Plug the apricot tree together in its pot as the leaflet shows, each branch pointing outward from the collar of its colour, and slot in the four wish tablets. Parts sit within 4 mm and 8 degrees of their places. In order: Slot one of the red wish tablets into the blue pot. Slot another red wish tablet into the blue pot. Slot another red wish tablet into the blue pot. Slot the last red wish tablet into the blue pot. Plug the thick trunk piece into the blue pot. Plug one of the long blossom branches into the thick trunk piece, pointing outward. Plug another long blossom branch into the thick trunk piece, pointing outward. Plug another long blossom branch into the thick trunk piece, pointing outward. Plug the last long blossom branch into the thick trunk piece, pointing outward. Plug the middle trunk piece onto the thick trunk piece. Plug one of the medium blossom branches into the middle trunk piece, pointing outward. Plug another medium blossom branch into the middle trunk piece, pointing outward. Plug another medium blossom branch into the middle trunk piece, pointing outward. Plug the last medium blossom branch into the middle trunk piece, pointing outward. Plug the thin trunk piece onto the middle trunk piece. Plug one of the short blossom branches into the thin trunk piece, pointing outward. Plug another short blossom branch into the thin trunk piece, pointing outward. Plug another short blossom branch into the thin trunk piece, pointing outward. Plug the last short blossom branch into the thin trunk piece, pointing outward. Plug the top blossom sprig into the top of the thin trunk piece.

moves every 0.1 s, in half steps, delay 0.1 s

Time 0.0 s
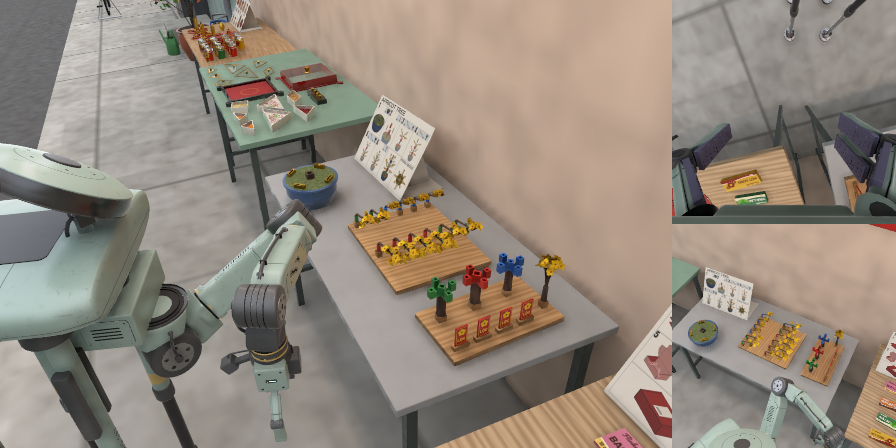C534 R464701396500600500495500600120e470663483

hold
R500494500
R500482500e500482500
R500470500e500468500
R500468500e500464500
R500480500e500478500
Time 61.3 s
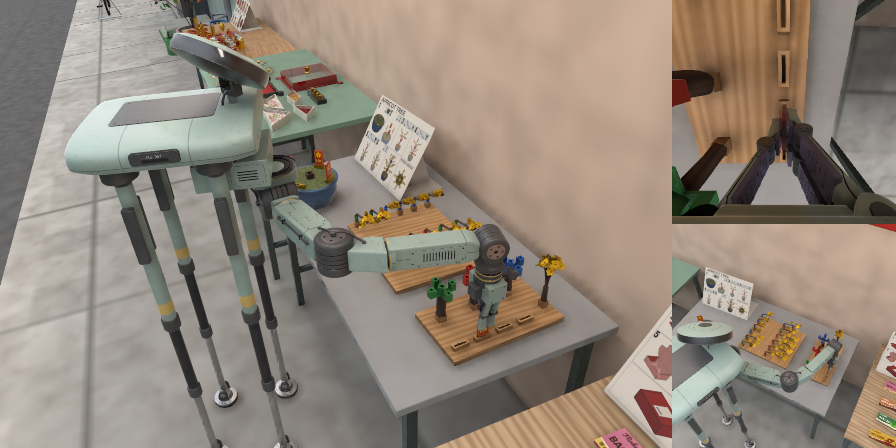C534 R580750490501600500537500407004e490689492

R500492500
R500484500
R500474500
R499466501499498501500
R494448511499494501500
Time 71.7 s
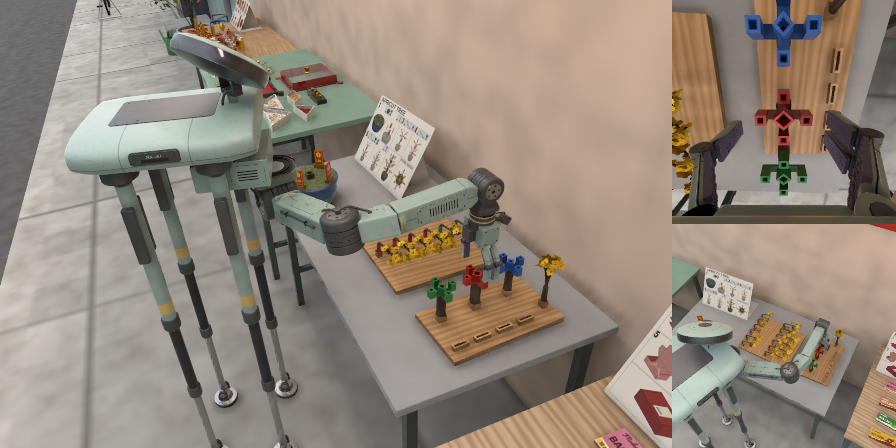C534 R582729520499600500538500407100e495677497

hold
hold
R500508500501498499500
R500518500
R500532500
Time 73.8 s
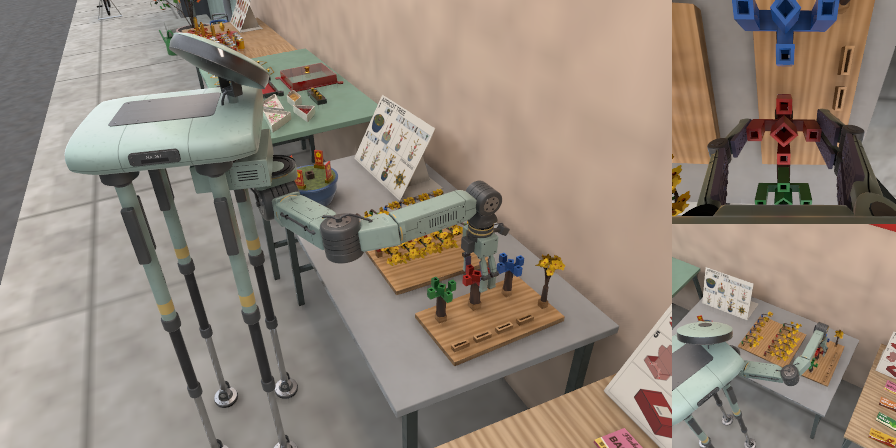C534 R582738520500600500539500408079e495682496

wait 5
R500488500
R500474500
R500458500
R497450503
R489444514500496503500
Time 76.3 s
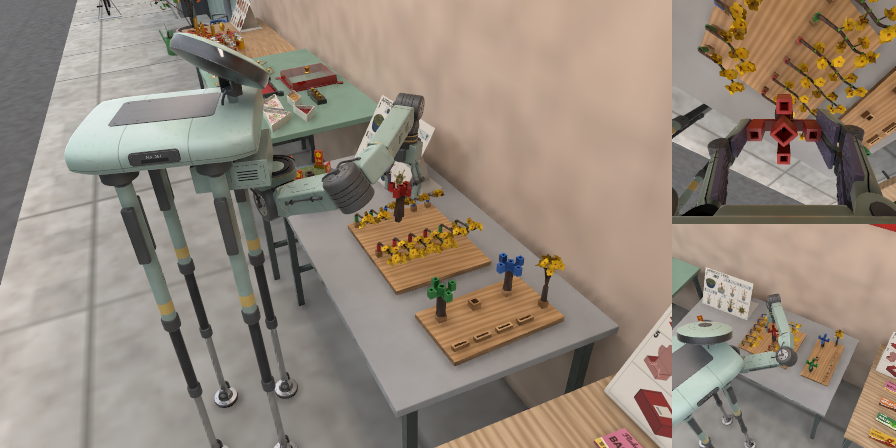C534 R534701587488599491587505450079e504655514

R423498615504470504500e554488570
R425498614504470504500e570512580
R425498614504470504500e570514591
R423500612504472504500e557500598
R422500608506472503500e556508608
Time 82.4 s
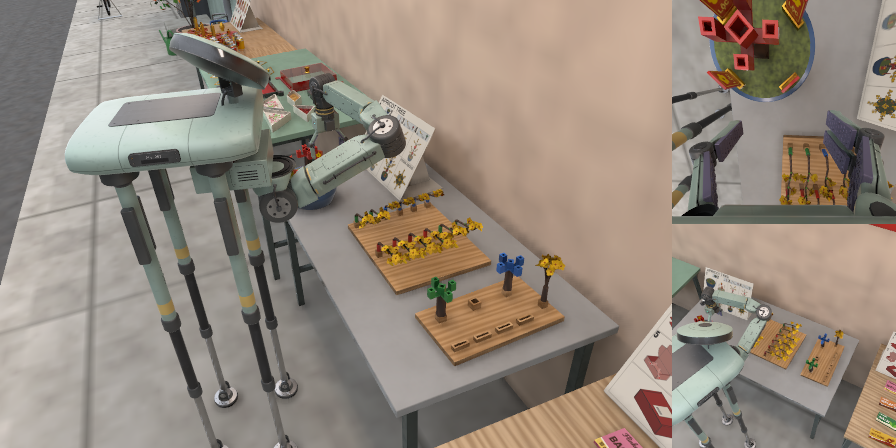C534 R487711665498600500592502538094e532666587

R590518406497500500460
R590518403497500500460e510526375
R588520404497500500460e493504373
R588522404499500501461e485506373
R587522403499502499500e479518381
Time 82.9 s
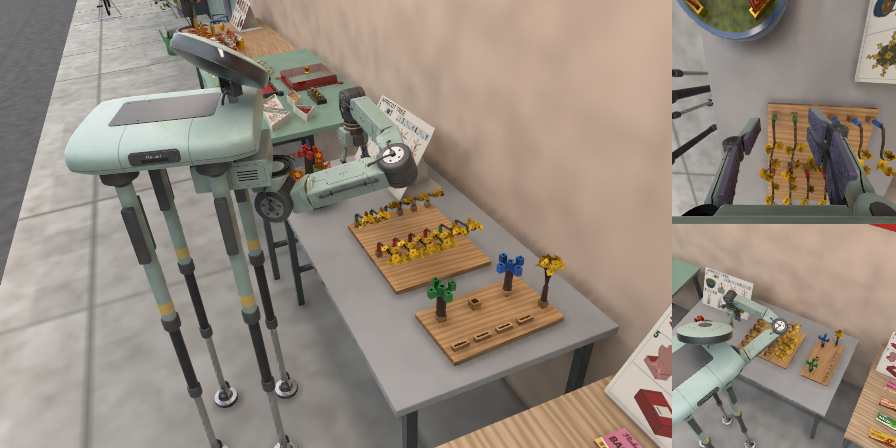C534 R509716640497600500592503538051e533672555

R585524402e466506380
R580526405500502500500e459504390
R581528400500502500500
R580534402501504499500
R573546406
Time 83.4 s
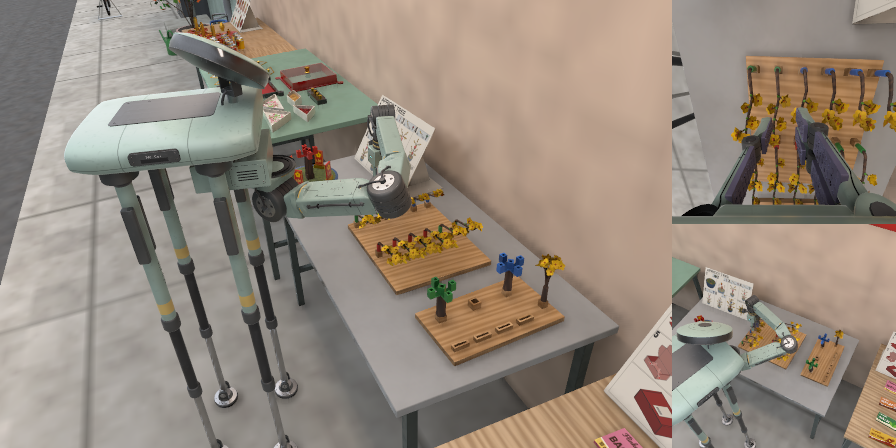C534 R531723615497600501593503536030e523678526

R567556409501502499500
R559566417503502497500
R549572430
R534566452500500497500
R518548476500500497500
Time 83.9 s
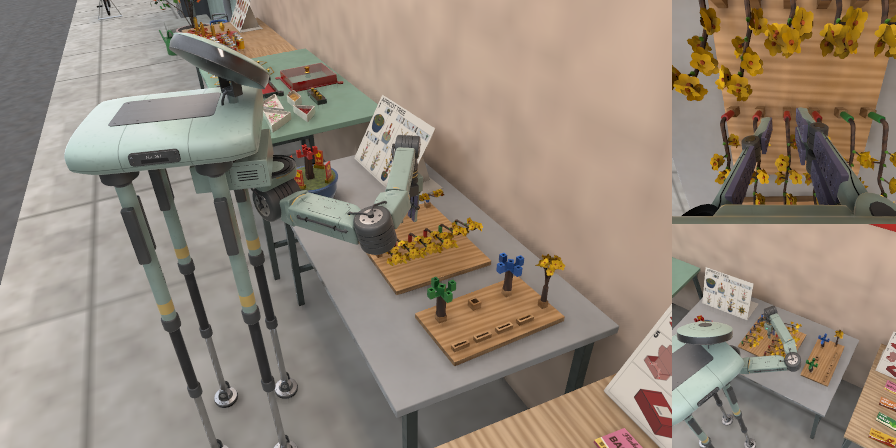C534 R545740595498600503594501535030e514690510

R507530490
hold
hold
hold
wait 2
R500512503
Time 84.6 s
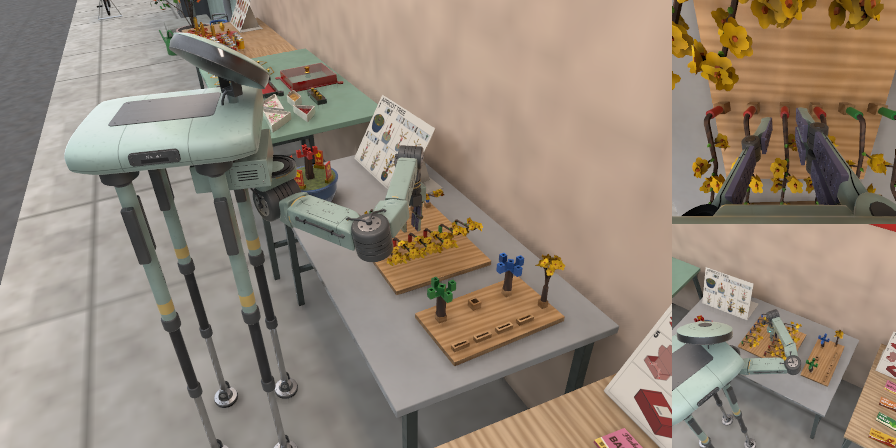C534 R546743594499600503594500535030e513692509

R499526504
R499542504
R500550503501502499500
R500546503
R500532500
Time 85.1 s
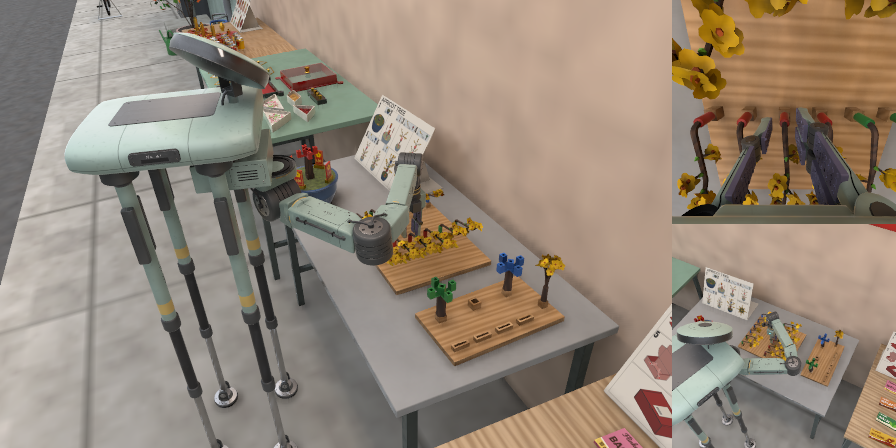C534 R545752595499600504594499534030e513697509

R500514500
R500504500
hold
R500500500500500500470
hold
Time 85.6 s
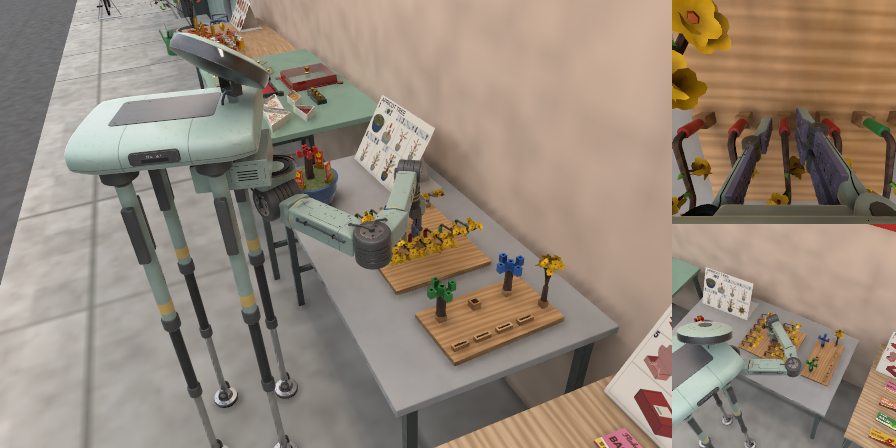C534 R545755595500600504594499534029e513698509

hold
hold
hold
hold
hold
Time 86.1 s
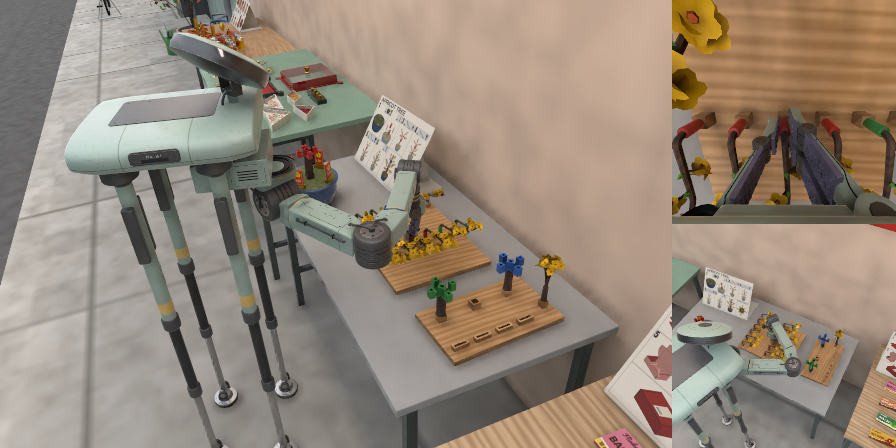C534 R545755595499600504594499534011e513698509

hold
hold
hold
R501490499
R501480499
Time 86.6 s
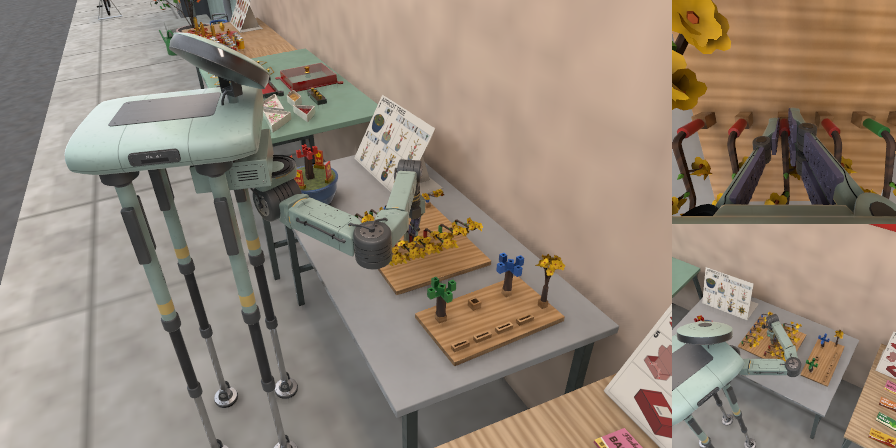C534 R545755595499600504594499534011e513698509

R501466499
R500458500500498500500
R492446511500486500500e510480513
R482436527499470501500
R468422550496448501500
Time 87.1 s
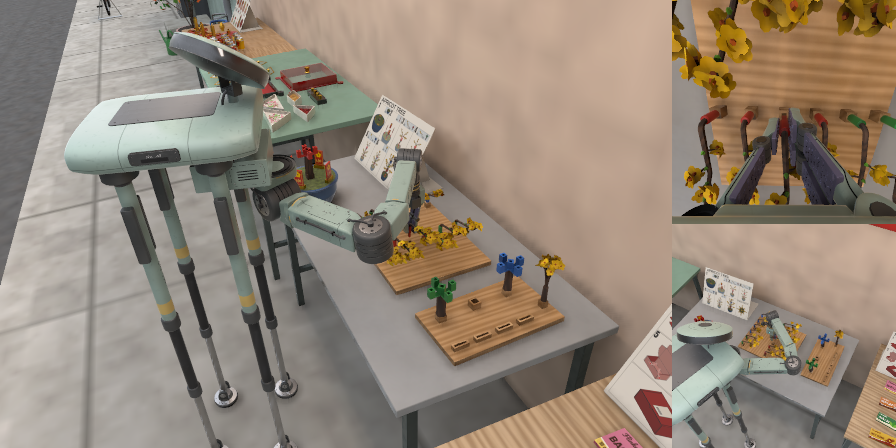C534 R544742598499600504590499543011e514692511

R455416568496432501500
R443416584497418500500e542424569
R434426590499414501500e540428579
R427438594499412501500e540440590
R423446598499410501500e536438600
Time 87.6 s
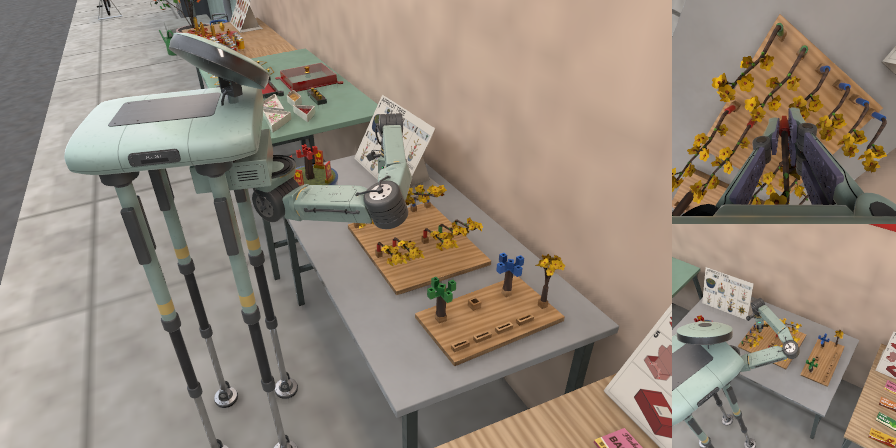C534 R529723618498600500541501591011e525676529

R419456600499412499500e535452607
R419462600500414500500e534474614
R417466601501414501500
R416468603501414501500
R415472601501414499500
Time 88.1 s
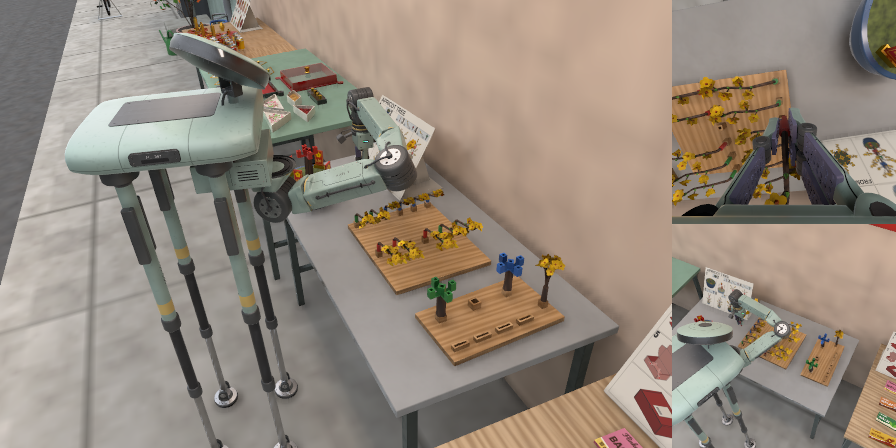C534 R508713644499600498465502594011e533668560

R412472601503414500500
R415474598503418500500
R413474597503418500500
R410476597503418500500
R408476597503418500500
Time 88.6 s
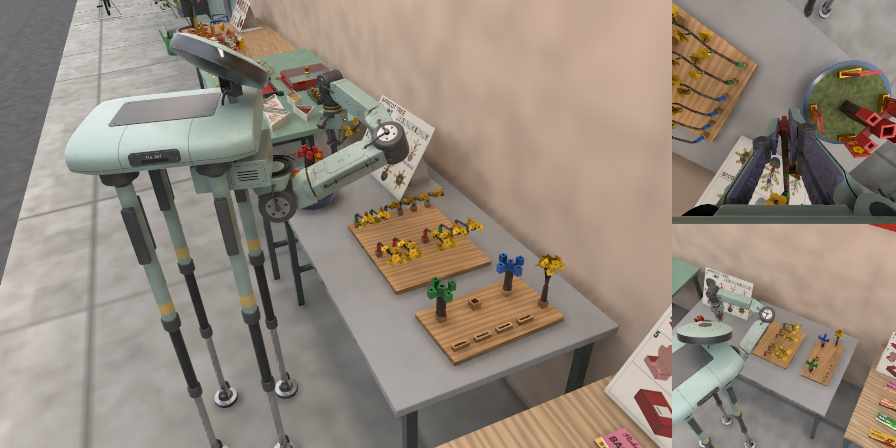C534 R485705669501600498410501544011e530667595

R410478597503420500500
R413482594504422501500
R416488588503426503500
R427496577501436501500
R450506554501454501500
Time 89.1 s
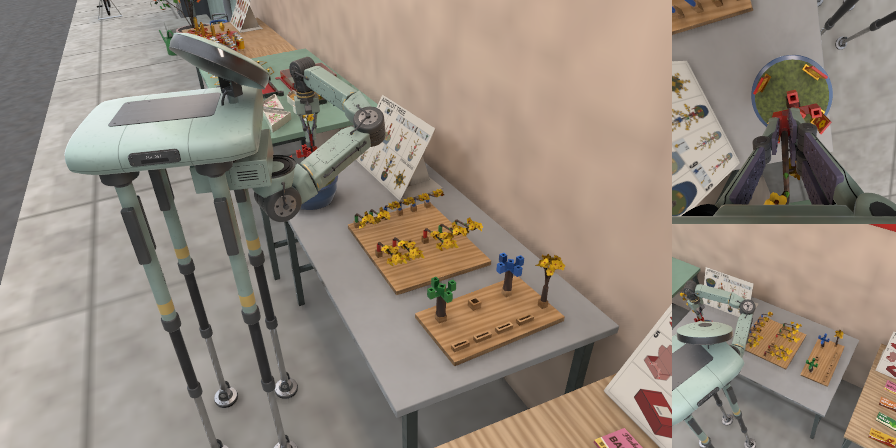C534 R463701693500600499403500478011e515668625

R472512534503474500500
R492510514503490500500
R499504504
hold
hold
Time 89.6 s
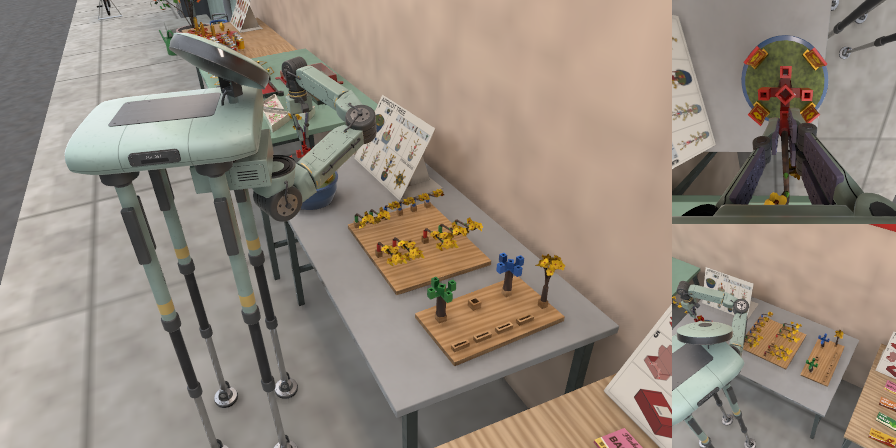C534 R459703697500600500406500466011e512669629

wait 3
R499504501500498500500
R499506501500496500500
R497510500
R500512500
R500518500
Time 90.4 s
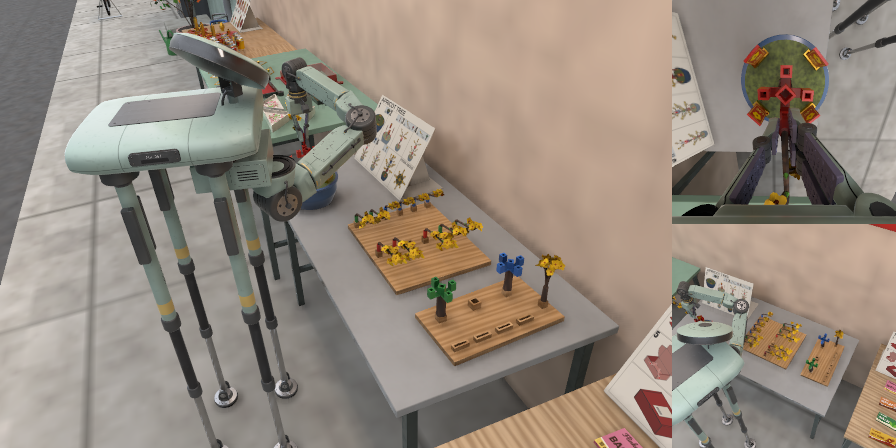C534 R459705697500600500407500464011e513670629

R500524500
R500526500
R500522500
R500512500
hold
